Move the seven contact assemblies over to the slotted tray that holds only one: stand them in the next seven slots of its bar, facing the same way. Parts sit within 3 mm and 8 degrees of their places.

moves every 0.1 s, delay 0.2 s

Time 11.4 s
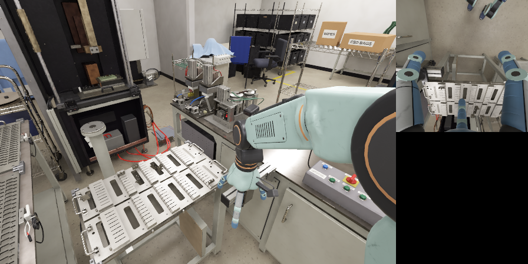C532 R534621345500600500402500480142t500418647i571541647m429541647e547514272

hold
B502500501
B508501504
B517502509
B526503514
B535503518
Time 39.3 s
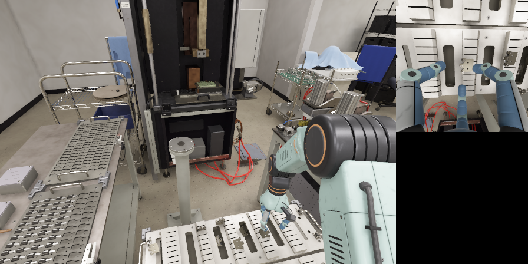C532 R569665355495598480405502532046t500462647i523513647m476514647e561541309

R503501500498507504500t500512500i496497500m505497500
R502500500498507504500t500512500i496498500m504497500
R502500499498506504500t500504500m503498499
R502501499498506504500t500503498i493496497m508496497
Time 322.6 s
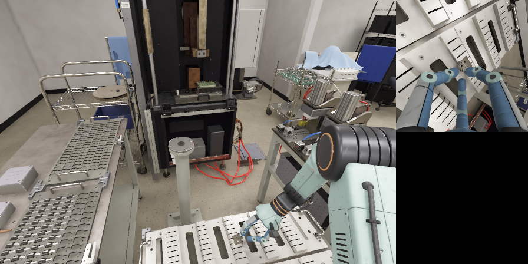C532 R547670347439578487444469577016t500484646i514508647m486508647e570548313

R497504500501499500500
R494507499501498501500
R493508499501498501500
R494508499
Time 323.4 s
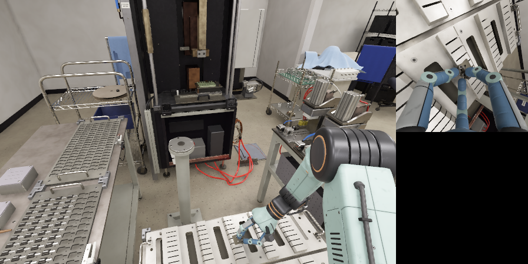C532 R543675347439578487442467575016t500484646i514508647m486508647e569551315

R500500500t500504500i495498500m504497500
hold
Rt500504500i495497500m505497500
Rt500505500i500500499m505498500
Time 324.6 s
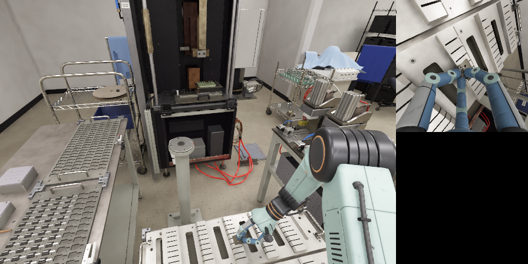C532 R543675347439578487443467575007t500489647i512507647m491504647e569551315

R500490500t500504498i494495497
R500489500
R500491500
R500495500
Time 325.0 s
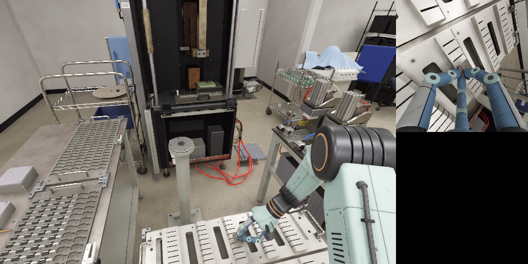C532 R543671347439578487443467575007t500489646i512507647m491504646e568548313

hold
hold
hold
R501498500497506501500
R503496500493513502500
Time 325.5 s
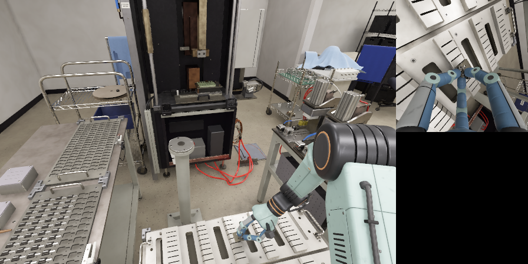C532 R543670347439578487443467575007t500489646i512507647m491504646e568547313

R505495500489520503500
R506495500485527505500
R507496500481534506500
R507496500478537507500t500505498i493494496
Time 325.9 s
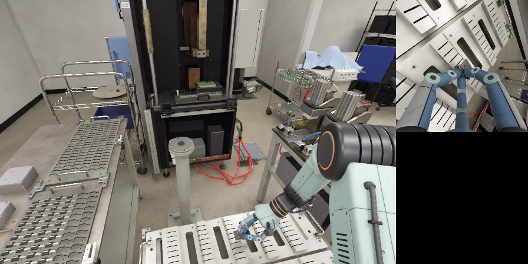C532 R545668347432573494469479593007t500489646i512507647m491504646e572547312

R507496500476538509500i492494496m506498498
R507497501476538510500t500506497i491493495m507497497
R507497500476538510500
R507497500476537511500
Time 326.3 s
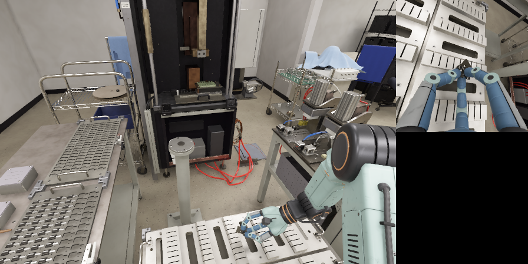C532 R547666348425566508518509598007t500489647i512507647m491504647e577547310

R507497500476536513500
R507498500475536514500
R507498500475536514500
R507497500476536515500
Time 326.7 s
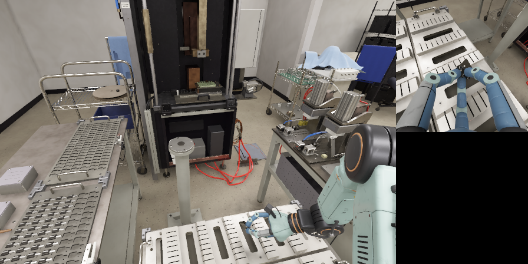C532 R551664348425559530563553557007t500489646i512506647m491504647e581546308

R507497500476537516500
R506498500477536517500
R506498500478536518500
R506498500478536519500
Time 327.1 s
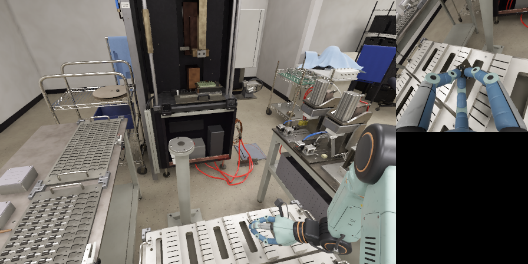C532 R554663349433556548562578496007t500489646i512506647m491504647e583544306

R506498500479535519500
R505498500480536520500
R505499500482536521500
R506499501483537521500
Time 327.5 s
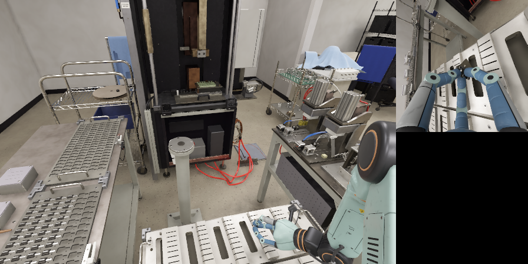C532 R557662350445556562527582450007t500489646i512506647m491504647e581542305

R506499501484537521500
R505499501485536521500
R504500501487535520500
R504500501490532518500
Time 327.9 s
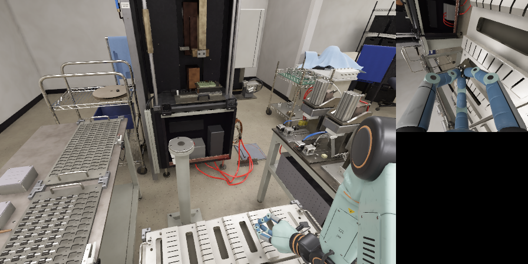C532 R561662350467559573460561432007t500489646i512506647m491504647e575539304

R504503501492527515500
R503507500494520511500
R502511499497512506500
R501513499t501505498i492495496m505498498
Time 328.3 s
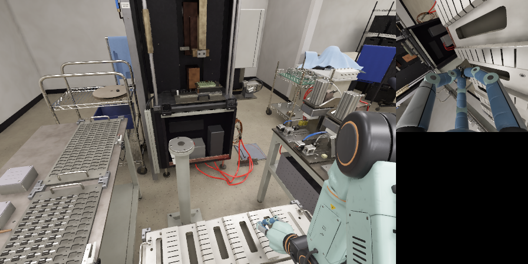C532 R563663351482562576425541448007t500489646i512506647m491504647e569538305

R500509500t501504498i493496496m503498498
R500503500
hold
hold
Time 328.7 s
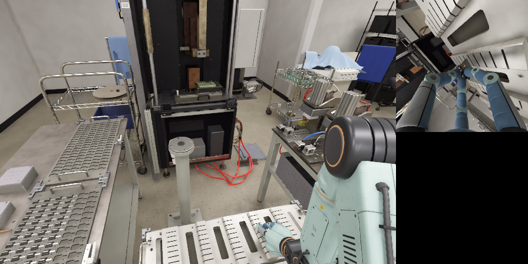C532 R563667351485563576421538453007t500489646i512507647m491504647e569542308

R501501500501498500500
R502502499502496500500
R502503499503496501500
R500504500
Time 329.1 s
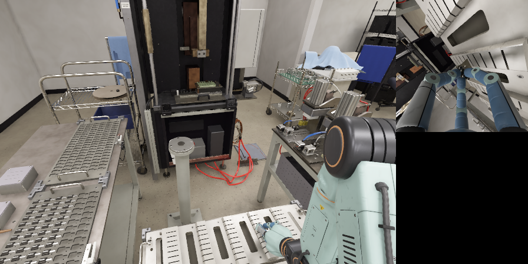C532 R563667350483562576422539451007t500489646i512507647m490504647e571543309

R500503500
R500501499
R500501498499500500500
R500501499497500499500
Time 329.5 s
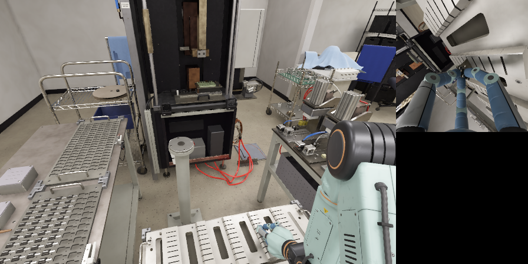C532 R564669350481561577423539450007t500489646i512507647m490504647e572545310

R500500501494500498500
R499500504489500498500i493494496m505499498
R499500506488500498500
R499502505491500498500
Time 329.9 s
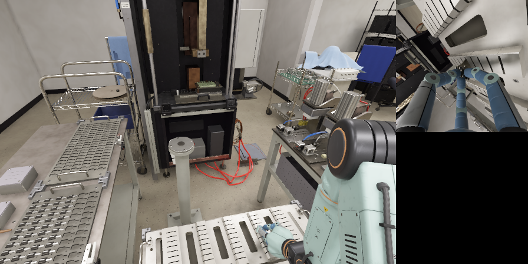C532 R563669350482566573423537448007t500489646i511507647m490503647e569540307

R500505503494500499500m506500498
R500500500501500500500t500506497m508500497
Ri493494496
hold
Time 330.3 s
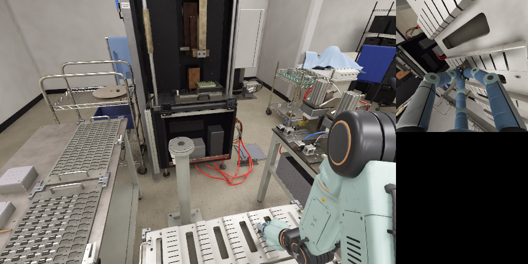C532 R563669352483573566424534444007t500489646i511506647m490503646e567537305

hold
hold
hold
R500501500501500501500
R501502498509499502500
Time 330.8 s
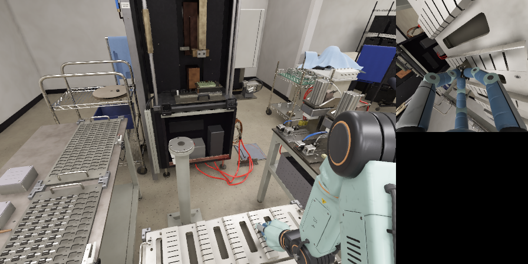C532 R563669352483572567424534445007t500489646i511506647m490504646e567538305

R501503496518498504500t500505498i493495497
R502502496515499503500t500506498i492494496m507498497
R501502498507500501500
R499501499t500504498i493496496m504499498
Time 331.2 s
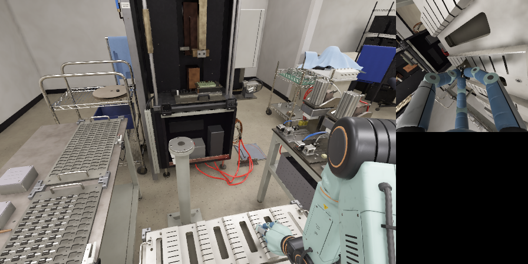C532 R563669351479560577423539449007t500489646i512506647m491505646e573546311

R500501499
R501501499498500500500i493496497
R500500500496500500500
R499499502492500499500
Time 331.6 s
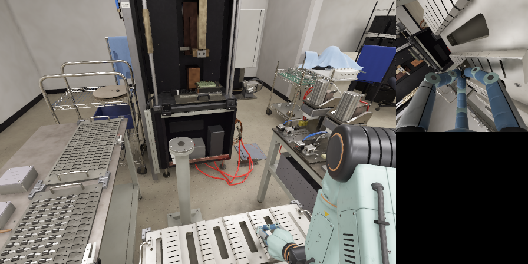C532 R564670350479558579423541450007t500489646i512507647m491505647e574548312

R499499505488500498500
R499500505489500497500
R499502504493500498500i493495496m506498498
R500504503496500499500m505498498
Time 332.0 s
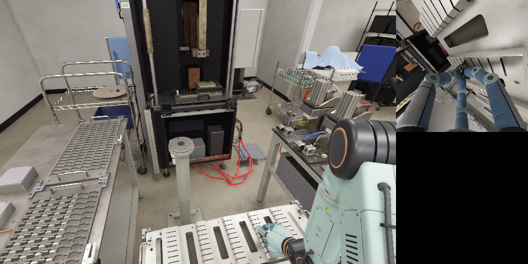C532 R563670351481569570424535445008t500489646i512507648m491505647e570540307

R500505501
R500506500500500500500
R500504500
hold
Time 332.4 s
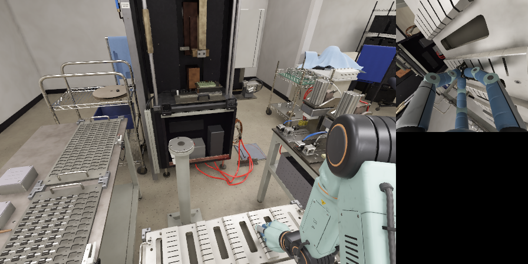C532 R563672352482572567425534444007t500489646i512507647m491505647e569541308

R500501500
hold
Ri494496497
Rt500502499i498498499m502500499
Rt500499500i501500500m499500500
Rt500497500i503502500m497502500
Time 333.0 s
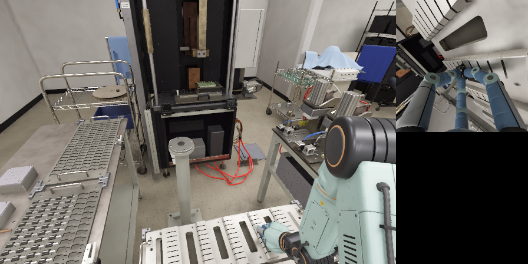C532 R563672352482571567425534444007t500489646i511506647m490504647e569541308

Rt500495500i505503500m496503500
Rt500494500m494505500
Rt500495500i506504500m495505500
Rt500496500i507504501
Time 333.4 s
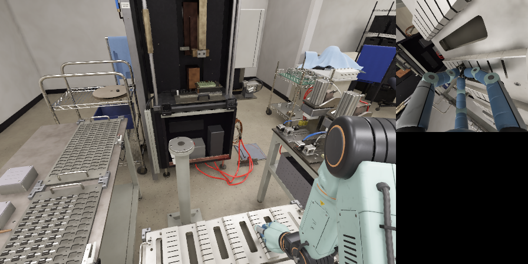C532 R563672352482571567425534444012t500485646i512506646m487505647e569541308

Rt500499500i507505502m500501500
R501498497t500501500i507504502
R501494494t500503499i501501500m504498498
R502487492t500506498i495497498m507496497
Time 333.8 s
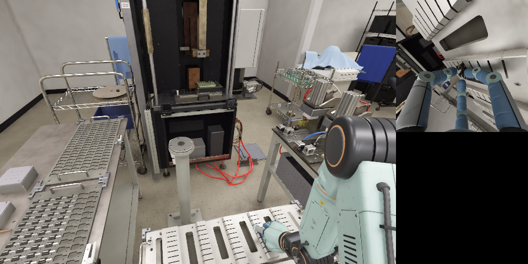C532 R563672352482572567425534444020t500481646i514508645m484509647e569541307

R502480490501499500500t500503498i494496498m505497497
R503482493505491500500t500503499i495497498m504498498
R502489499510480500500t500497502i503502502m497502502
R502495504514472500500t500501500i500500501m501500500
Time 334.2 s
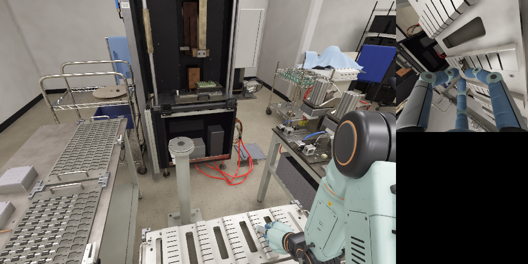C532 R564665348480570568426535442010t500485645i511506644m489506644e571535302

R502499505516466501500t500502499i498499499m503499499
R502500505516463501500t500499500i501501501m499501501
R502501504516462500500t500502500i498499499m502499500
R502501505515462500500t500502500i498498499m502499499
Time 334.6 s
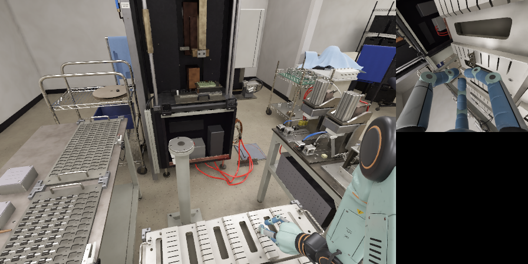C532 R564663350446555564462551423009t500486645i510506644m491506644e586544304

R502501506514462500500t500499502i503501502m497502502
R501502506513463500500i504502502
R500502507512462499500t500497501
R500501507511462498500
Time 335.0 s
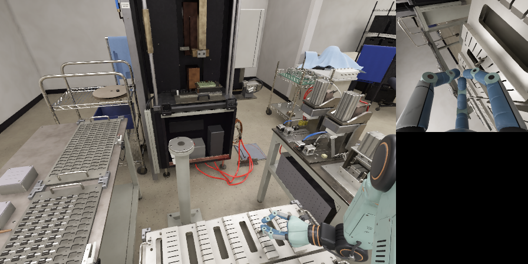C532 R563663351420545539501566425010t500486646i511506645m490506645e593555309

R499501507510462497500m499500500
R499501507508463496500
R498501507507464494500
R497501507506464493500
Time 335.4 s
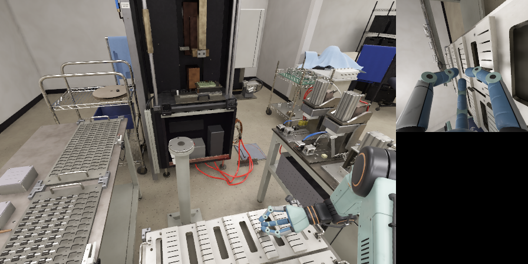C532 R563663353412546490545576453016t500484646i514508646m486508647e590565316

R497500508505463492500
R497500508503464490500
R496501506502466488500
R495501506502466486500
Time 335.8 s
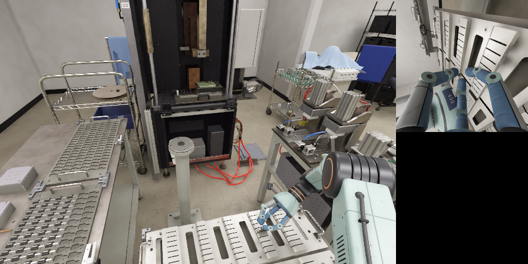C532 R563664355435558451570570491016t500484646i514508646m486508647e580573323

R495501506501467485500
R495502505501471484500
R495502504501473483500
R496502503500478484500
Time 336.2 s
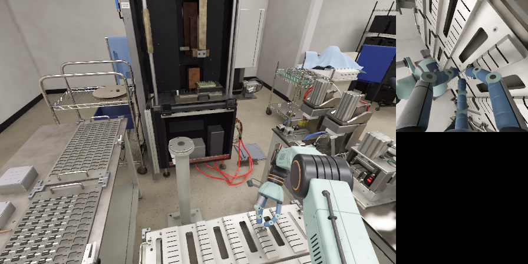C532 R562664357474568432579556526016t500484646i514508646m486508647e564577327

R497503503500483486500
R498506502500488491500
R498509500500494495500
R499508499
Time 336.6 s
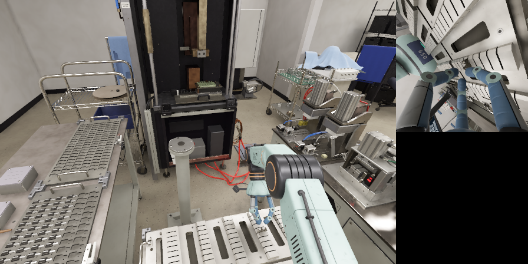C532 R562666358512571430577537551016t500484646i514508646m486508647e554578328

R500503500500499499500
hold
hold
R501503495501500500500
